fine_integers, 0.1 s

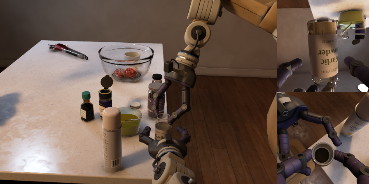R 362 -182 169, 33 40 -86, 77 -64 0, 29, tips 0 -23 145, 0 23 146. L 362 -176 127, 7 -99 -15, 100 7 0, 71, tips 0 44 146, 0 -43 147. Camera 386 536 581, 6 -90 -43, -100 -7 1
36184,-18183,16891,-25589,-11902,-7113,2886,0,-2284,14490,0,2262,14600,36191,-17574,12706,12563,13566,-10874,7057,0,4397,14619,0,-4320,14676

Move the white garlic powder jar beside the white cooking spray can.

36178,-18180,16922,-25588,-11903,-7114,1393,0,917,12848,0,-2355,11812,36387,-17286,12753,12560,13564,-10876,6079,0,3897,14619,0,-3820,14676
